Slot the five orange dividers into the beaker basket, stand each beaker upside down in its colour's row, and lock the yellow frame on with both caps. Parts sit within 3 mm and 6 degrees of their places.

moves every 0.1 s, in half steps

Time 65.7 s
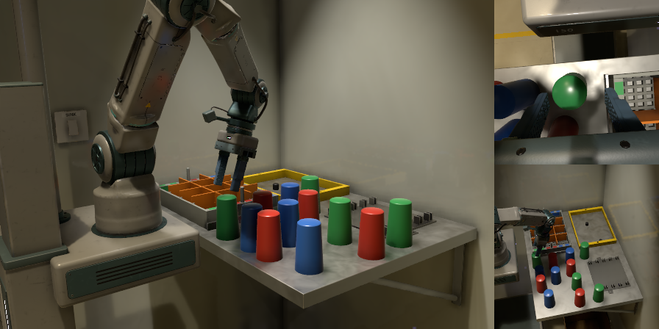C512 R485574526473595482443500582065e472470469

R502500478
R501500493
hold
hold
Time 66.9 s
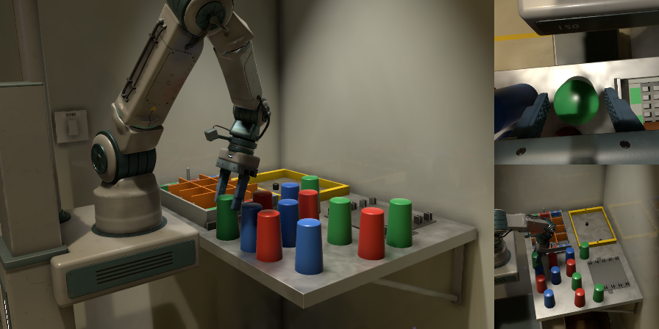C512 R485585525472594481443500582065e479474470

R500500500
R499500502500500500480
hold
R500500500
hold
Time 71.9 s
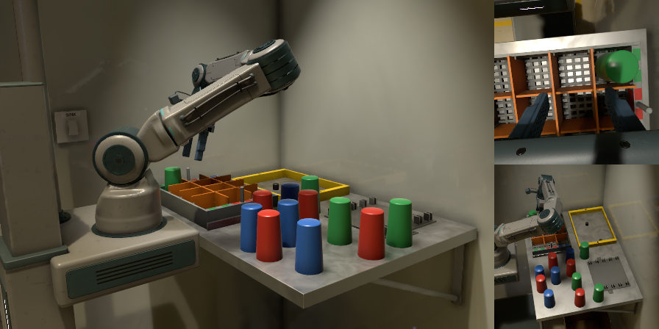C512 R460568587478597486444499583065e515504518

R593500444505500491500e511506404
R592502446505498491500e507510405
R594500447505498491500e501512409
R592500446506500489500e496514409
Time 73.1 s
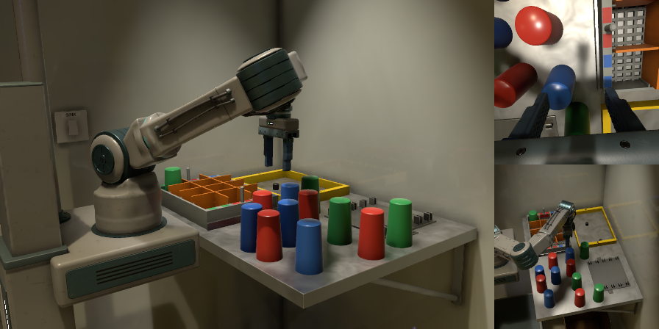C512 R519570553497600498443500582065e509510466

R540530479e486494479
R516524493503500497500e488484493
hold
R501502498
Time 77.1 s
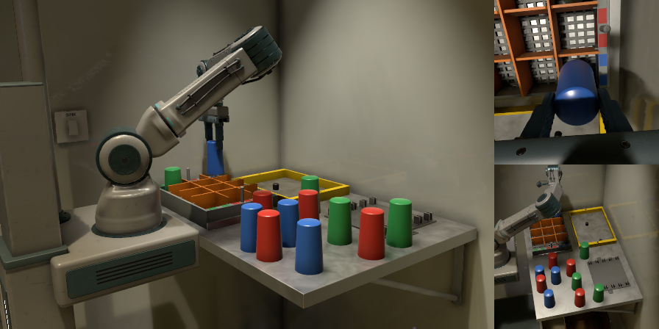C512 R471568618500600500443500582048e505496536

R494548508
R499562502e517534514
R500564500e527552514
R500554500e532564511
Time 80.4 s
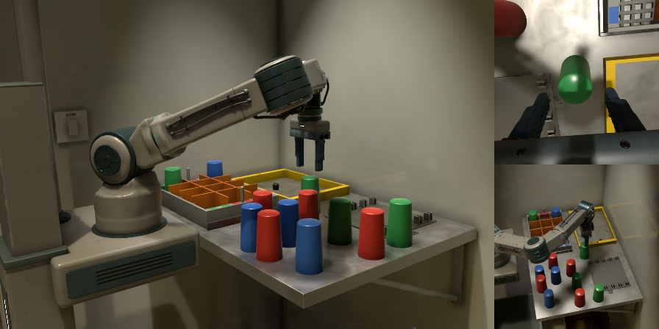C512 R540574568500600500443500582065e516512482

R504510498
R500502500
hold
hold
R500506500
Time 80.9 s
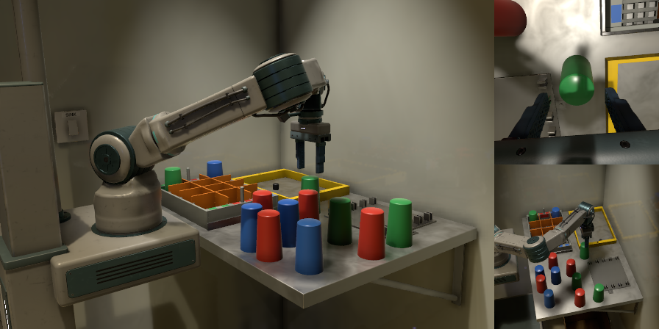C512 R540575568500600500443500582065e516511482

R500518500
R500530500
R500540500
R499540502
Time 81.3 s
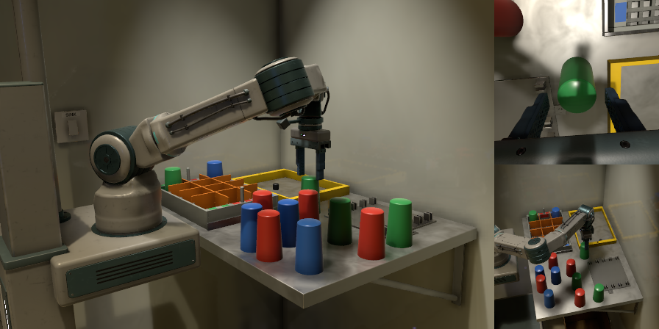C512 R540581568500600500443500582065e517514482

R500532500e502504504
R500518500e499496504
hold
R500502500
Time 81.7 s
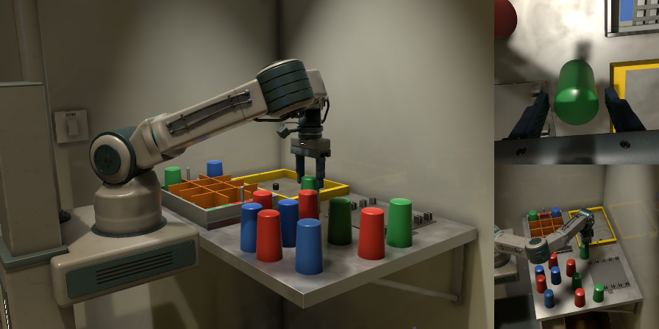C512 R540585568500600500443500582065e517514483

R500500500500500500480
hold
hold
hold
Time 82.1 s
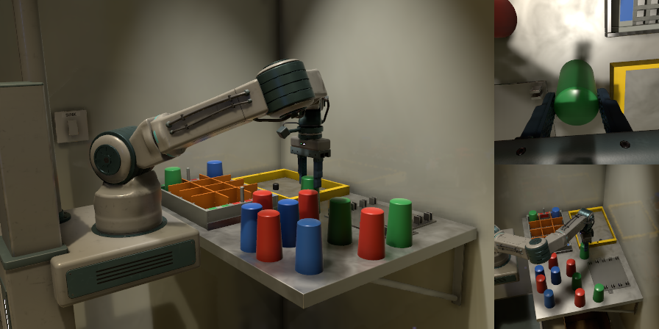C512 R540585568500600500443500582047e517514483

R500496500
R500478500500500500497
R500456500
R498428499
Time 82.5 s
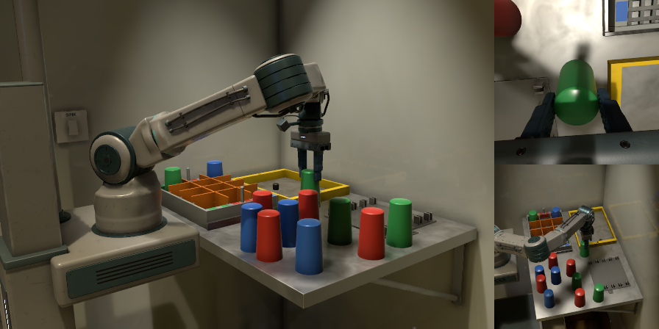C512 R540579568500600500443500582047e516512483

R489412501
R464416507e479458501
R433434513e480462499
R409458517e479464501
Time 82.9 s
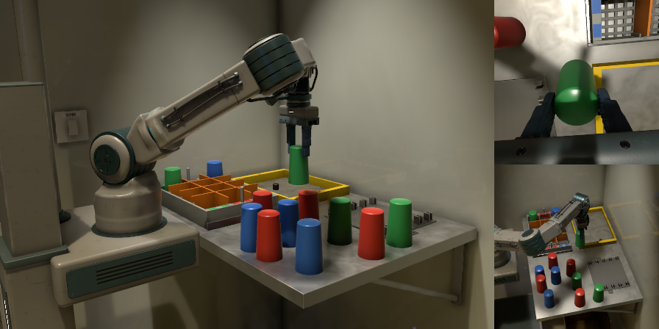C512 R530563570500600500443500582047e511503483

R397476520e481466505
R391490520e482470509
R388498521e486470514
R388500521e487472520
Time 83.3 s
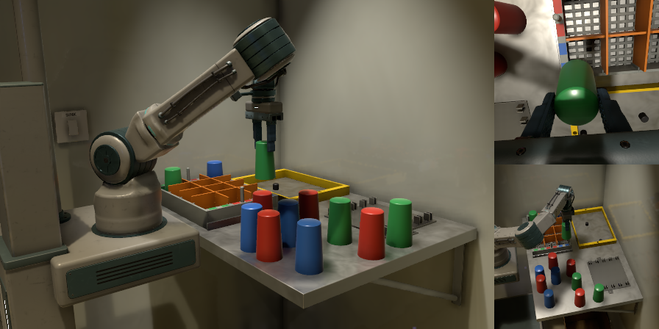C512 R506561574501600500443500582047e507495485

R388500521e486472527
R388500521e487472533
R391500520e487470538
R394502520e485470544
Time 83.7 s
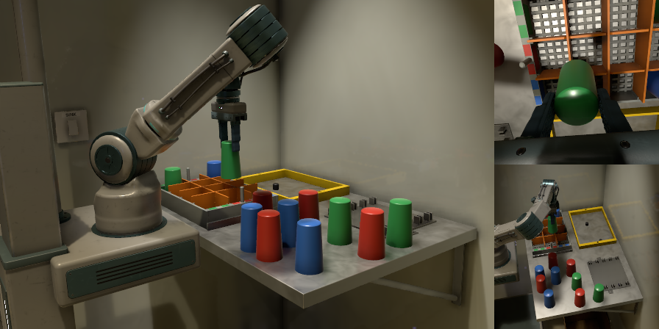C512 R483561578501600500443500582047e504489492

R397504520e484470549
R398506518e481472552
R404510518e479474555
R409516517e479476558
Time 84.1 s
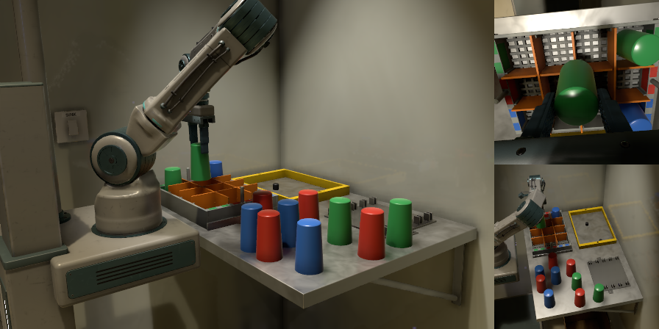C512 R462562582500600500443500582047e500482503

R421522516e479480558
R447534509e488490547
R473548504e497500536
R492562501e504508534
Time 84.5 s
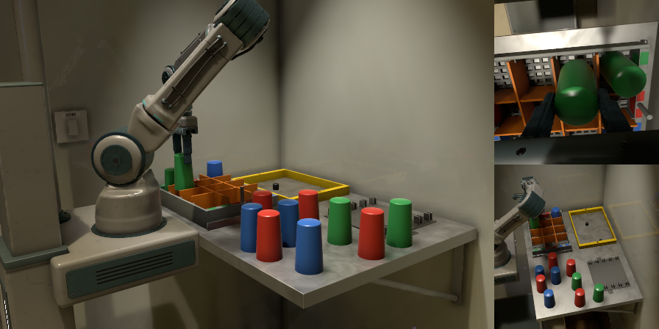C512 R452571583500600500443500582047e497480514

R497568500e507512533
R500558500e507512529
R500544500e507510523
R500524500
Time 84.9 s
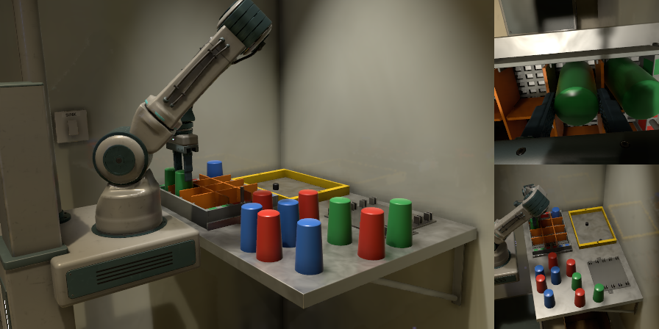C512 R451583583500600500443500582047e498482520

R500506500
hold
hold
R503498500
R503496500
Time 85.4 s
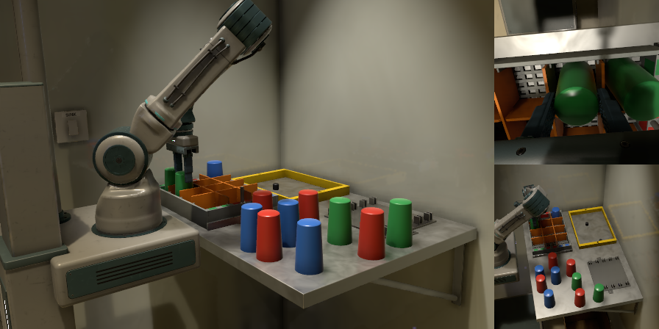C512 R452583583500600500443500582047e498482521

R503498500
R502502501500500500512
R500504500
hold
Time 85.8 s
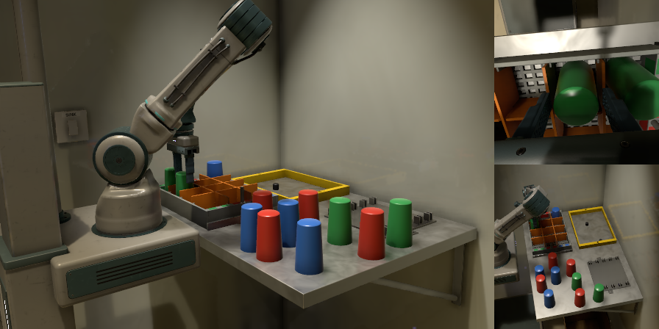C512 R452583584500600500443500582059e498482521

hold
R500496500
R500482500
R503462497
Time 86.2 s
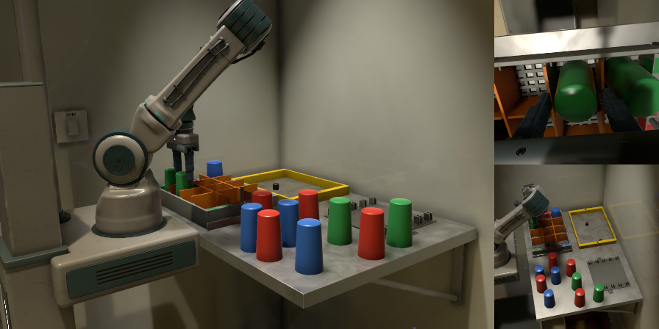C512 R452580584500600500443500582059e498482520

R512446489e498490455
R524438476e503496436
R548450456e511506409
R566468437500500500505e516518390
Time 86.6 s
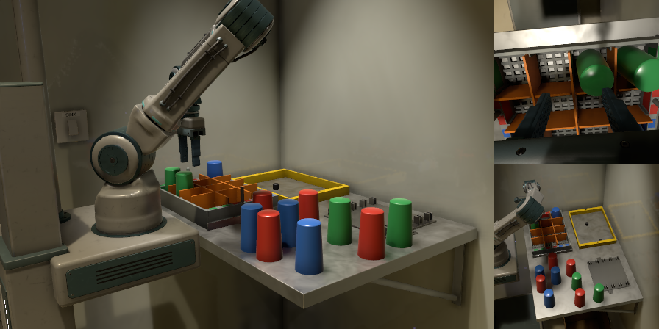C512 R459569577500600501443499582060e499481506

R577484426e516530382
R579494425e510538382
R579498425e502542386
R579500425e495542391
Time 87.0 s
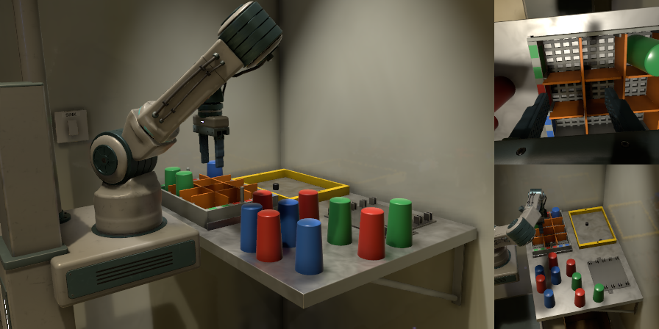C512 R476567561500600501443499582064e501489480

R580500426e487544395
R580502426e481544403
R580502426e476544409
R579502425e472542416
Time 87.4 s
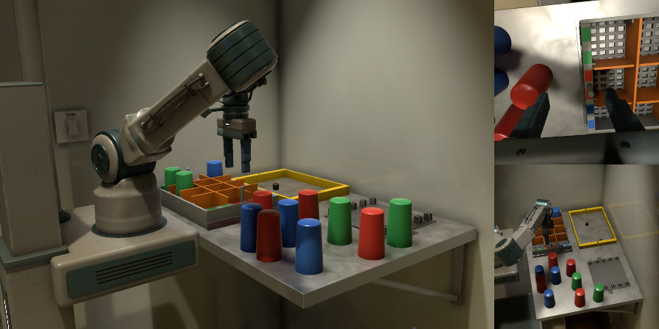C512 R493568545500600501443499582064e497499459

R576512428e474544427
R570522435e478542441
R548530456
R526532477
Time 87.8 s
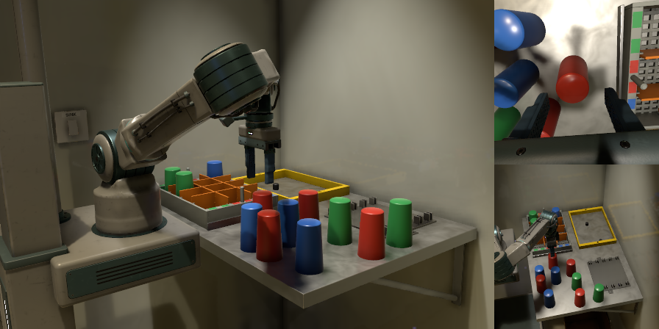C512 R506573533500600501443499582064e492507446

R511522493
hold
hold
hold
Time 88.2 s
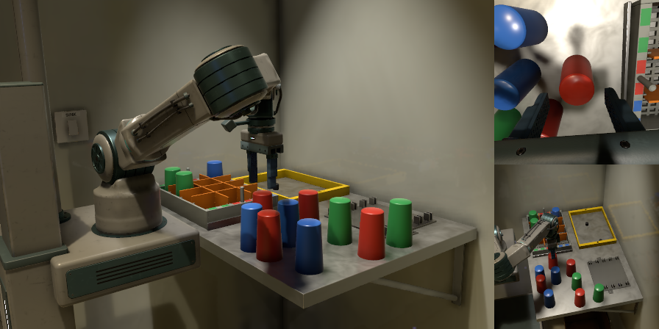C512 R507575532500600500443500582064e492508445

R499510502
R500522500
R500536500
R500542500e506504502
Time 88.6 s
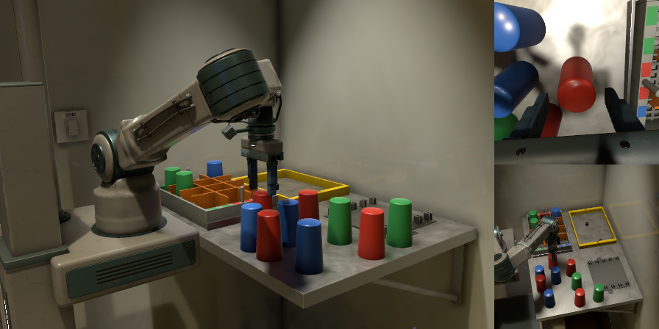C512 R507580533500600500443500582064e493510445

R500536500e501494506
R500526500e498486506
R499514502e497490503
R500504500
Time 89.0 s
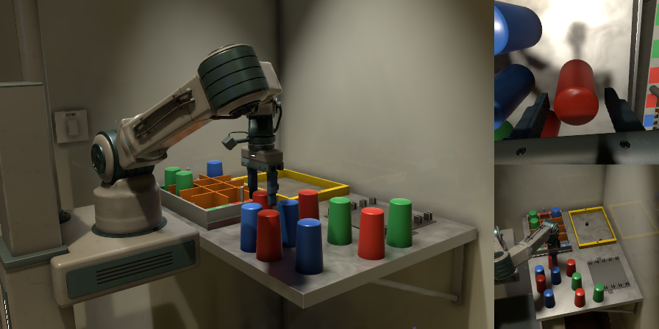C512 R506585533500600500443500582064e494508447

hold
hold
R500500500500500500481
hold
hold
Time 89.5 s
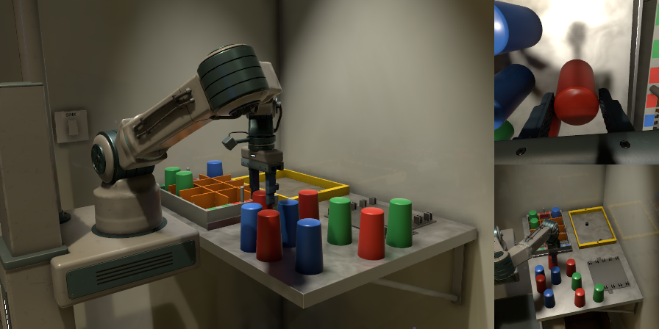C512 R507585533500600500443500582048e493508447

hold
R500496500500500500495
R500480500
R500458500
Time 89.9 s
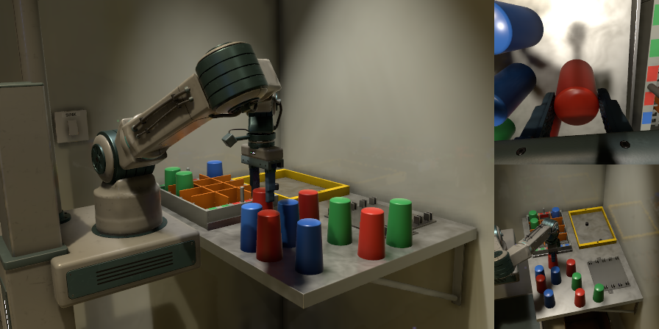C512 R507582532500600500443500582048e493507446

R499426502e478472495
R495404506e476466501
R479404529e487456523
R463418555500502500500e502448545
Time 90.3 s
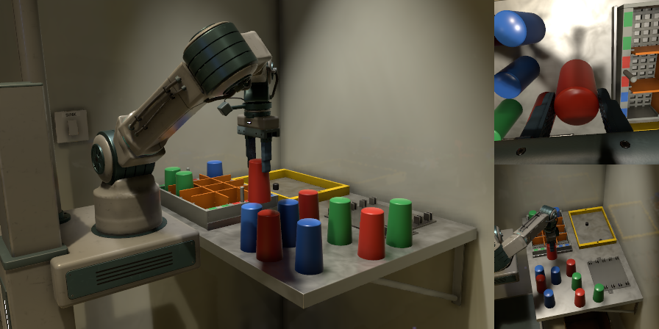C512 R504563536501600501443500582048e488500448

R450442578500510500500e512442568
R444462589500518500500e513438582
R439478595502522501500e510438593
R438488596502524501500e505440599
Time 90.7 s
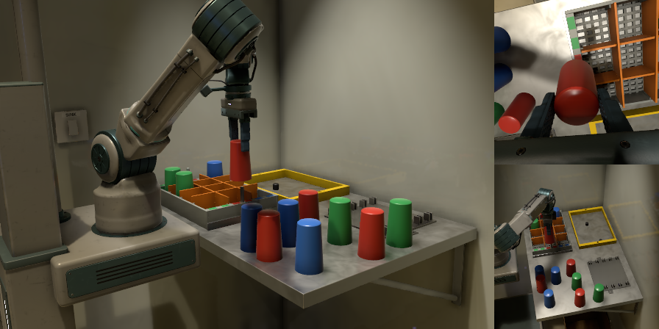C512 R491556555500600500455500589048e491486465

R436496595502524501500e499446604
R436498595500524500500e493450607
R438500596500524500500e486454610
R438502596502524501500e479458609
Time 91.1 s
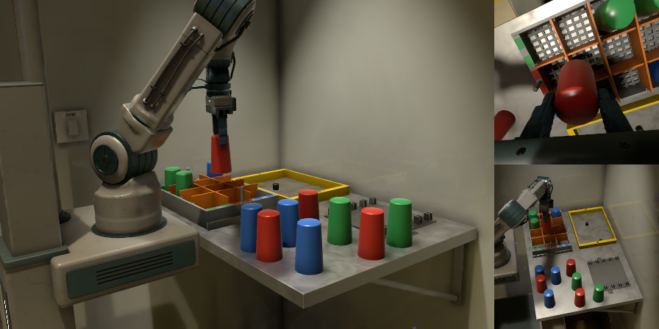C512 R478555576500600499471501596048e489475488

R439504595502522501500e476466606
R442506592503522500500e476474604
R444510589503522500500e478484601
R446516583502520501500e482494596
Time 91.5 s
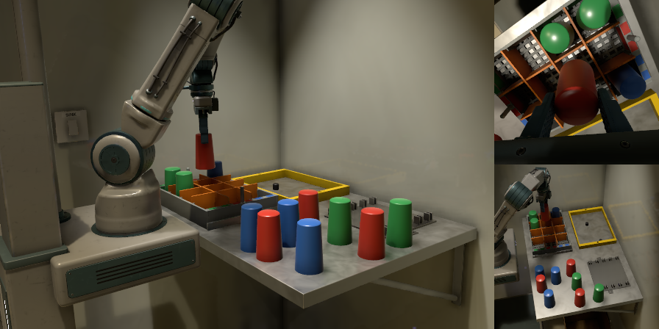C512 R465557595500600500487500599048e484469511

R450524578500514500500e490508592
R456534570
R468550549
R483566527502500501500e533538555
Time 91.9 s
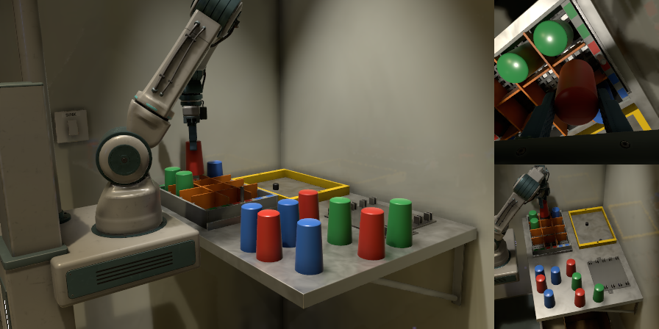C512 R456566608501600500492500600048e483472530

R495574509e574570542
R502574501e599604536
R501562498e593612528
R500546500e574604523
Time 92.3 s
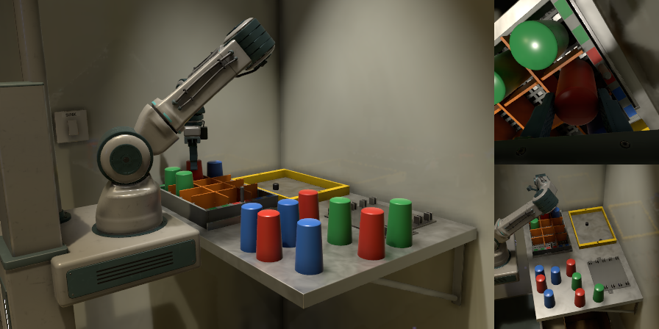C512 R456581609500600500492500600048e501491537

R500526500e541564513
Re513524506
R498500499
hold
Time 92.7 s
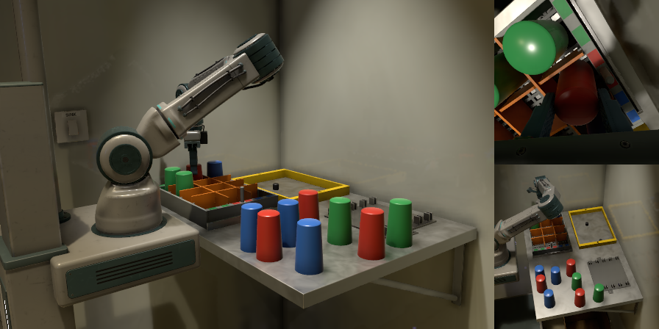C512 R456583608500600500492500600048e506499539

R500500500500500500512
hold
hold
hold
R500496500
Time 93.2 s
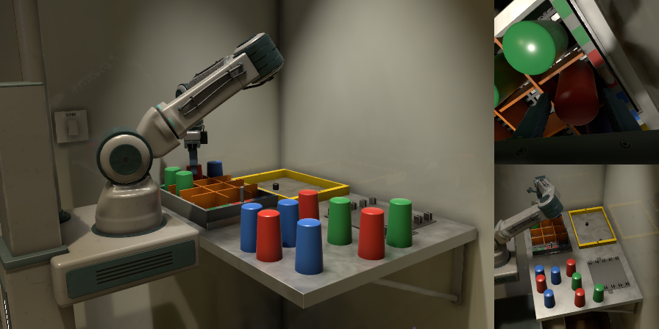C512 R456583609500600500492500600060e506499539

R500482500
R501464498
R510446490e497480472
R524438476e503478451
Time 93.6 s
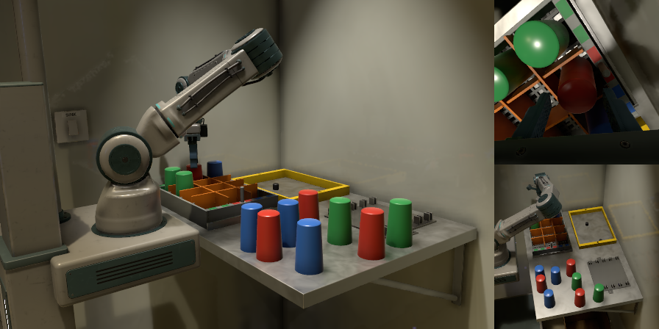C512 R457576608500600500492500600060e505496536

R546448452e513482426
R564468433500500500505e521492404
R576484425e523502395
R577494423e521510394
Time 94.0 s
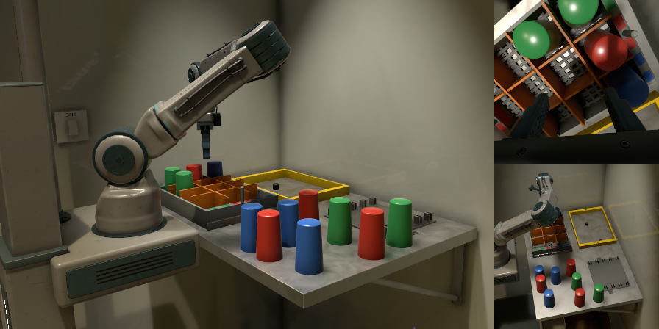C512 R469568596500600501492499600065e509494517

R577498423e515514394
R578500422e509518397
R577500420e503520397
R575500422e498522401
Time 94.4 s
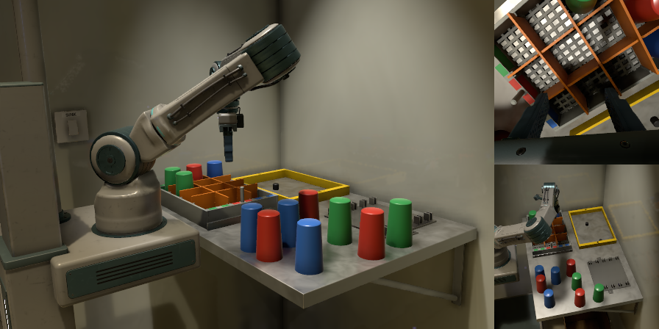C512 R486568579500600501492499600065e511498494

R577500423e492524404
R577500423e489526409
R577500423e485526413
R577500423e480526420
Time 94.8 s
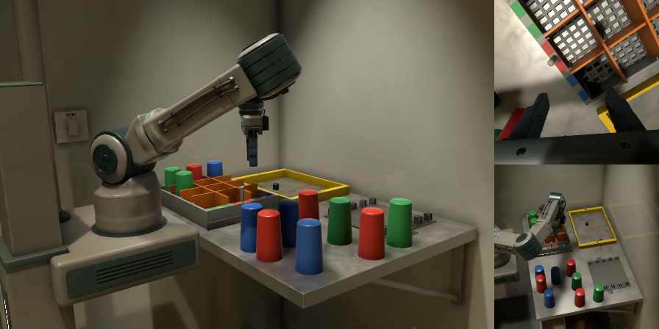C512 R503568562500600501492499600065e509504474

R577500423e478528426
R577500423e475526432
R577500423e476526437
R575502422
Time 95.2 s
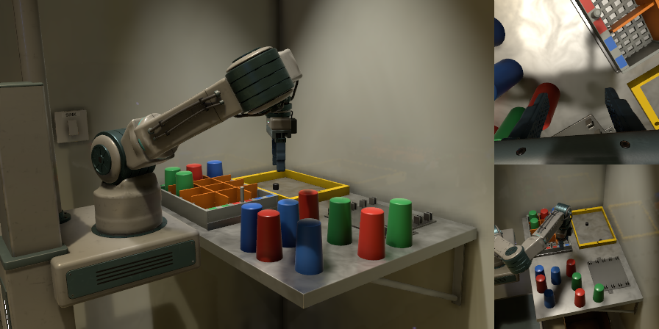C512 R520568546500600501492499600065e504510458

R573512425e467496455
R567522433e471494466
R546528455e486508479
R524532476e499518489
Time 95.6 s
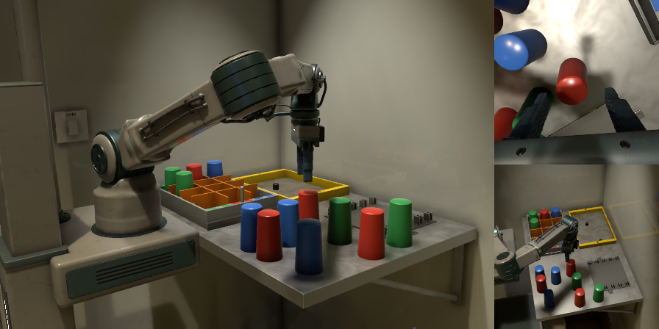C512 R533572532500600501492499600065e499511450

R509520492
hold
hold
R499512502
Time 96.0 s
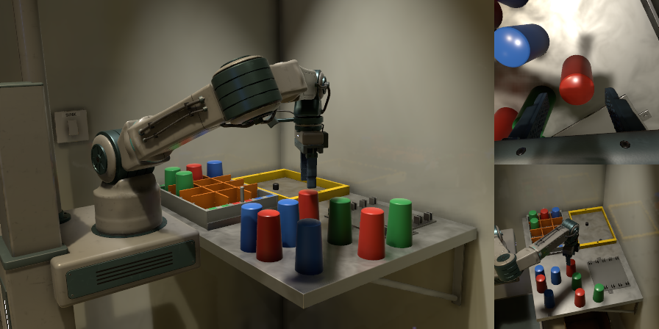C512 R534574531500600500492500600065e499512450

R499524502e499490504
R500536500e497482507
R500540500
R500536500
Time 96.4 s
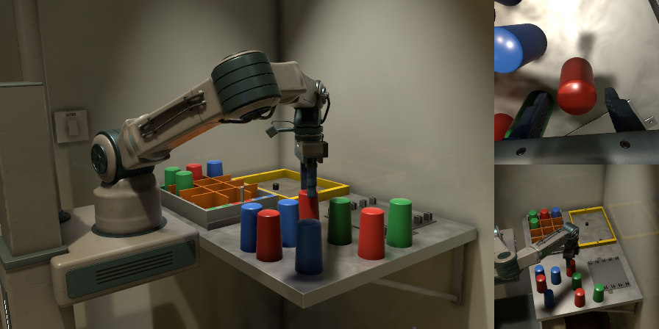C512 R534581531500600500492500600065e499511450

R500528500
R500514500
hold
R500500500
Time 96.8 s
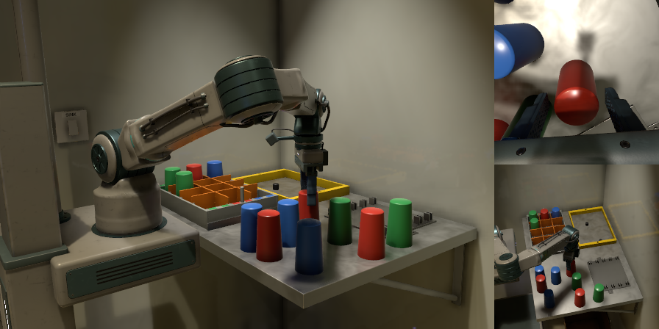C512 R534585531500600500492500600065e499512450

R500500500500500500480
hold
hold
hold
R500490500500500500495
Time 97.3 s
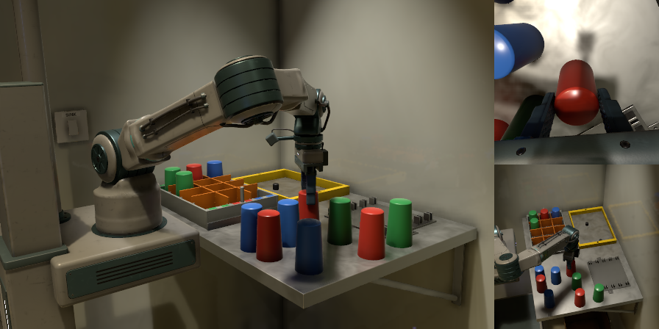C512 R534585531500600500492500600048e499512450

R500472500
R500446500
R500420500e483466505
R492410507e484464507
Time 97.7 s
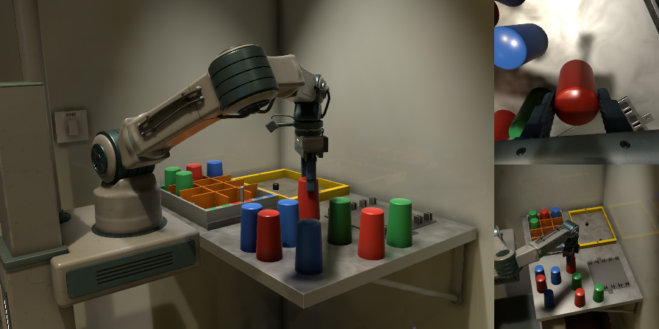C512 R534574531500600500492500600048e497507451

R481414518e486462514
R463432537e491460524
R442454556e499462533
R428476568e506466541
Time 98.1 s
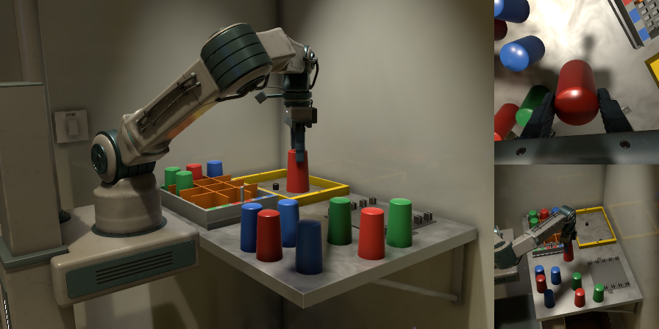C512 R527559538500600500492500600048e495499455

R421488573e508468547
R421496573e511470553
R421498573e512472558
R421500575e513472564
